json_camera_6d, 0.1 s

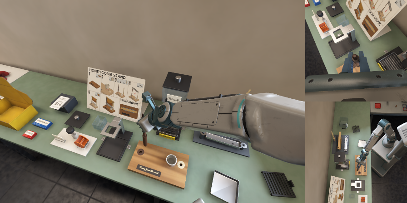R -45 82 625, -46 18 87, 69 -54 48, 13. Base. Head 60 47. Camera 1617, 0 -68 -73
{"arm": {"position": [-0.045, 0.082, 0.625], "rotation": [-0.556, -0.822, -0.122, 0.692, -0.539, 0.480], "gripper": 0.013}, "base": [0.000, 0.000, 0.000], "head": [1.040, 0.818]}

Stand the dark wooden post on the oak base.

{"arm": {"position": [-0.067, 0.098, 0.636], "rotation": [-0.571, -0.810, -0.133, 0.670, -0.554, 0.494], "gripper": 0.000}, "base": [0.000, 0.000, 0.000], "head": [1.039, 0.818]}
